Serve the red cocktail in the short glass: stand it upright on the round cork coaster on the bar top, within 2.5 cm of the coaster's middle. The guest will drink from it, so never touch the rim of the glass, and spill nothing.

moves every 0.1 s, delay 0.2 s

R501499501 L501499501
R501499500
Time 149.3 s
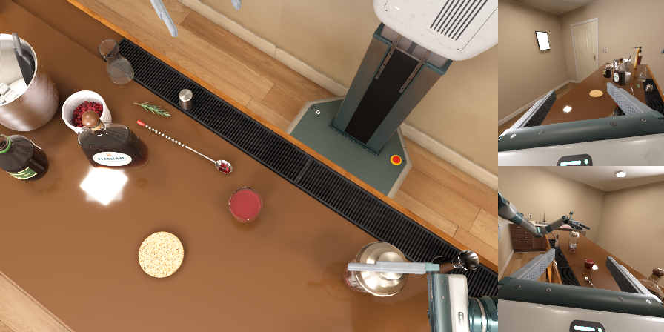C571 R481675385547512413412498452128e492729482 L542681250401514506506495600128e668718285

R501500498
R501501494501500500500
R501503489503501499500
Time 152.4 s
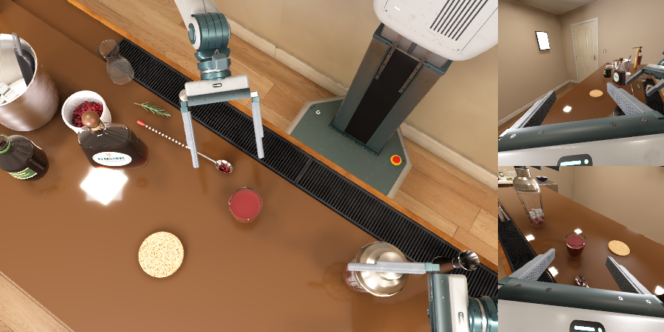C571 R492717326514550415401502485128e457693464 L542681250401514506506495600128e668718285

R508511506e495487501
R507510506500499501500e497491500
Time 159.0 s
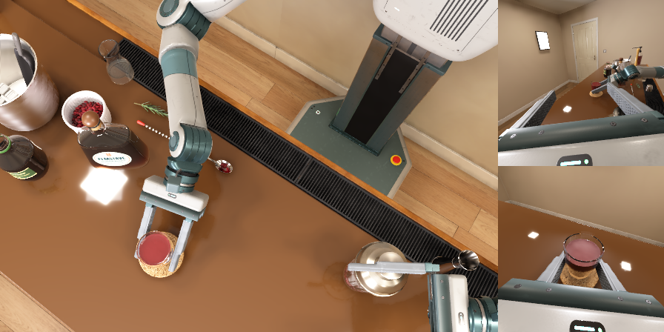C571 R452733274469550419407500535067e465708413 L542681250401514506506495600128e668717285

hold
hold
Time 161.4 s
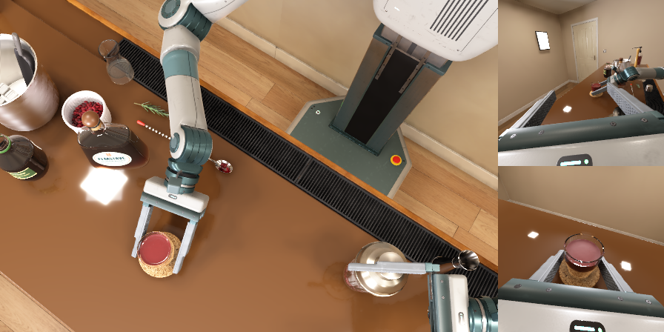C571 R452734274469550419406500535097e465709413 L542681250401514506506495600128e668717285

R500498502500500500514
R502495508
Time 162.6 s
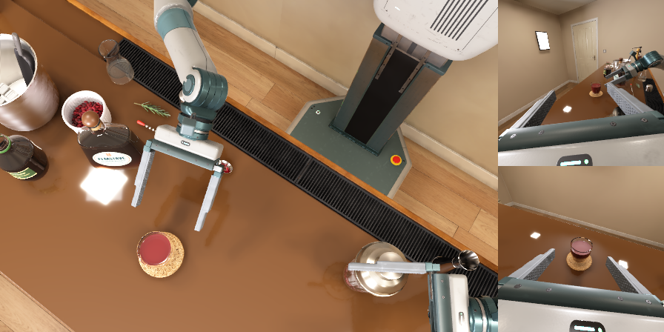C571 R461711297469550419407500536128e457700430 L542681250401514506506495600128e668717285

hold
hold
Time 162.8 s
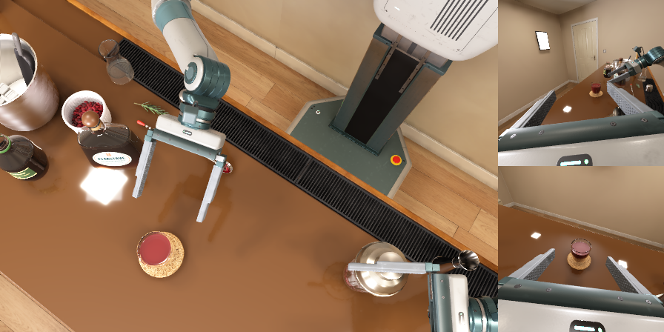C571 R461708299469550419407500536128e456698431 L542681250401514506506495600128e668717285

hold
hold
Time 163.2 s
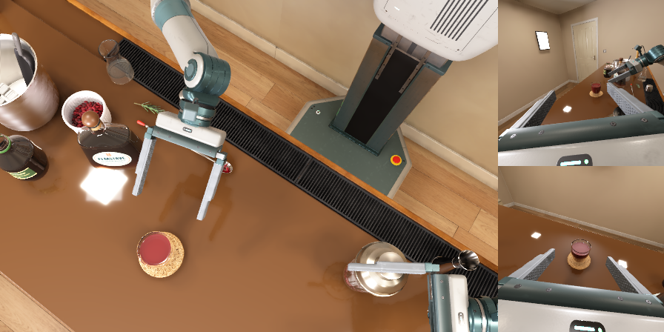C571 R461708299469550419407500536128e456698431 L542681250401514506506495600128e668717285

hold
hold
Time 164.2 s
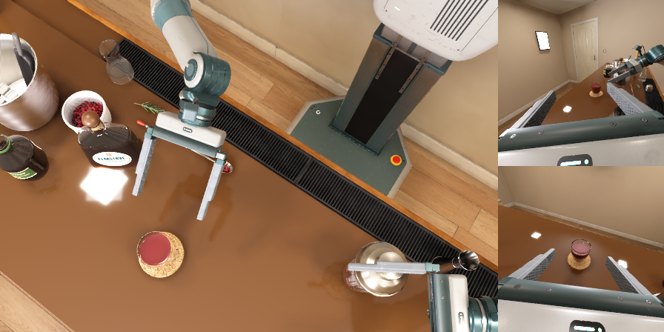C571 R461708299469550419406500535128e456698431 L542681250401514506506495600128e668717285

done
